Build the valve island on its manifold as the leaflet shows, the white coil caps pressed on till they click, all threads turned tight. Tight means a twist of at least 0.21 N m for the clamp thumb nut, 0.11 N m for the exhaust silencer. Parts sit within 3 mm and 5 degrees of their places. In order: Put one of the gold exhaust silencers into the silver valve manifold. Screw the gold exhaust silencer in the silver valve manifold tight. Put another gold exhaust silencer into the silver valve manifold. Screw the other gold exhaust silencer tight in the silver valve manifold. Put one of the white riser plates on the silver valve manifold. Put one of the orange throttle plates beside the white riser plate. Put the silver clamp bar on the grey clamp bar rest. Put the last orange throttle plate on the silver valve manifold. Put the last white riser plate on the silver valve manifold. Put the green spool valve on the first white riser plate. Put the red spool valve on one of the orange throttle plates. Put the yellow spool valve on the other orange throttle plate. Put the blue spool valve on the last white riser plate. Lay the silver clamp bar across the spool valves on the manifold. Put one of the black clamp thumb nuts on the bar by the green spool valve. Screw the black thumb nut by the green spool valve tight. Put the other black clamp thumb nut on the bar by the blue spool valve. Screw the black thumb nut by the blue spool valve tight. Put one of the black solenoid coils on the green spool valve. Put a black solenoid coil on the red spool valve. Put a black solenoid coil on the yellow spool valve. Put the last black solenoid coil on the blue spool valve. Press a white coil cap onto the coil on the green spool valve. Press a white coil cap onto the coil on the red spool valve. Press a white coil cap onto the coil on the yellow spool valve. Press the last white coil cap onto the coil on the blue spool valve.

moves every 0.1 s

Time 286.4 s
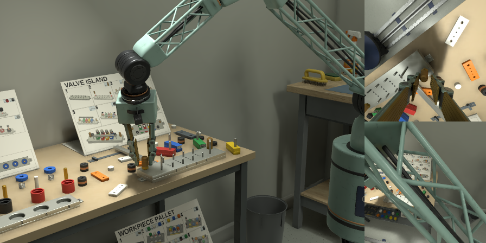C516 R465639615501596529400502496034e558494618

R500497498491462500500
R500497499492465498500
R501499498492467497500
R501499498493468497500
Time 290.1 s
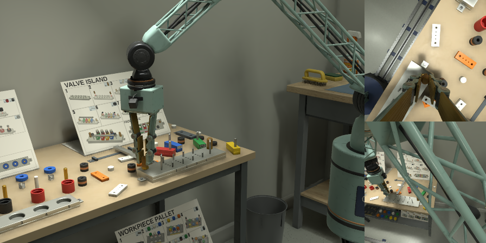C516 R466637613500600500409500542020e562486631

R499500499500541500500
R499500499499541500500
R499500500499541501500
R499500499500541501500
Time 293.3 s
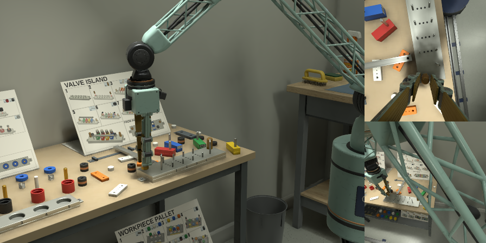C516 R466637613500600500540500408031e562486631

hold
R501500500500497500500
R500500500500483500500
R500500500500468500500
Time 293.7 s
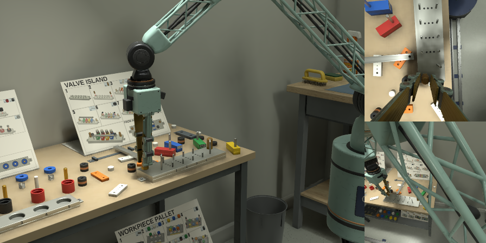C516 R466637613500600500549500413031e562486631

R500500500500460500500
R500500500500458500500
R500500500500458500500
R500501500500458500500
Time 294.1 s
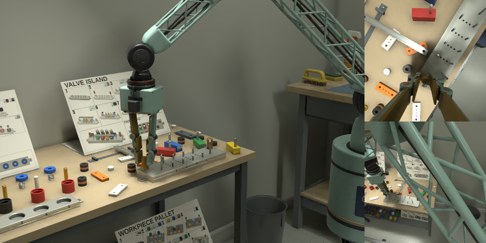C516 R466637613500600500593500463031e562486631

R500500500500458500500
R500500500500459500500
R500500500500459500500
R500500500500459500500
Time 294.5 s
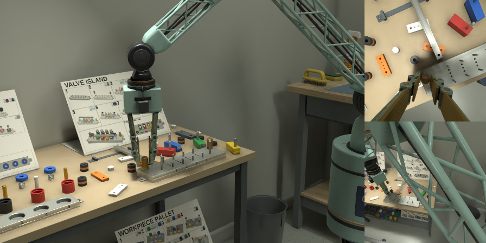C516 R466638613500600500597500524031e562486631

R500500500500459500500
R500500500500459500500
R500500500500458500500
R500500500500458500500
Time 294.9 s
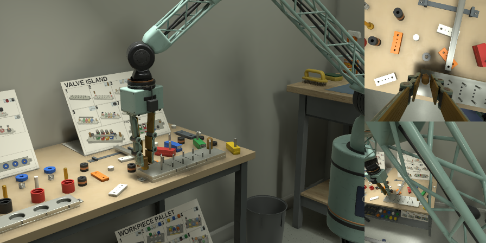C516 R466637613500600500571500570031e562486631

R500500500500459500500
R500500500500459500500
R500500500500458500500
R500500500500458500500
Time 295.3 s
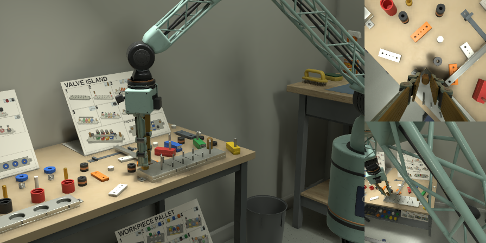C516 R466637613500600500517500599031e562486631

R500500500500459500500
R500500500500459500500
R500500500500459500500
R500500500501459500500
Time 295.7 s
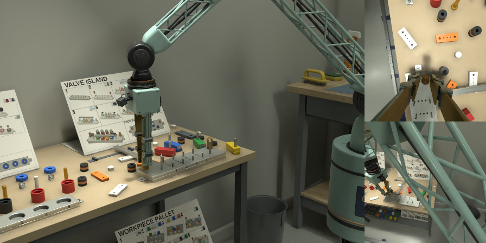C516 R466637613500600500450500587031e562486631

R500500500501458500500
R500500500500459500500
R500500501500459500500
R500500500500459500500
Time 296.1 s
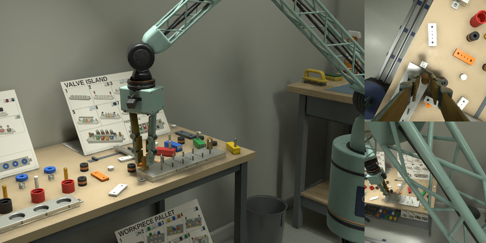C516 R466637613500600500409500542031e562486631

R500500500500458500500
R500500500500458500500
R500500500500459500500
R500500500500459500500
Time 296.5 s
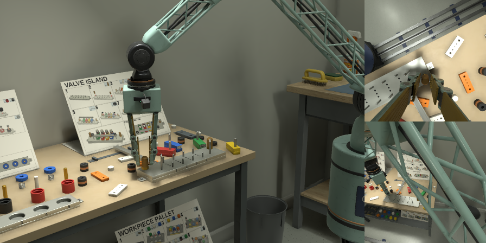C516 R466637613500600500402500482031e562486631

R500500500500458500500
R500500500500458500500
R500500500500459500500
R500500500500459500500
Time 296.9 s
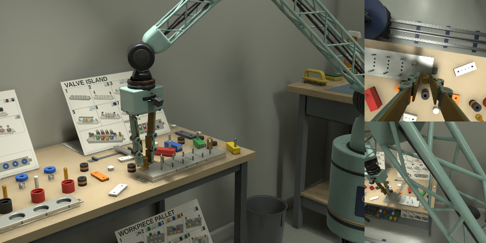C516 R466637613500600500425500434031e562486631

R500500500500459500500
R500500500500459500500
R500500500500458500500
R500500500500464500500
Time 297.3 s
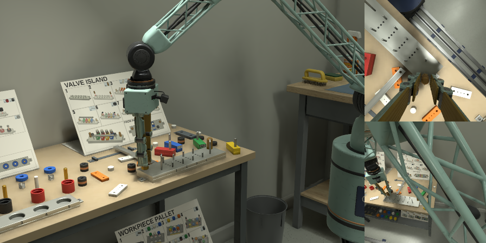C516 R466637613500600500484500401031e562486631

R500500500500479500500
hold
hold
R500500500500501500469
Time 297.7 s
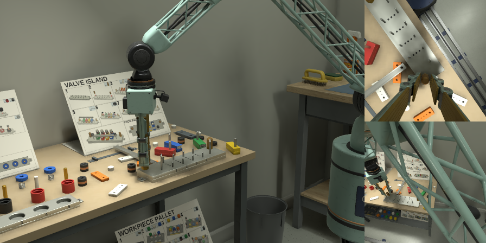C516 R466637613500600500496500400031e562486631

hold
hold
hold
hold
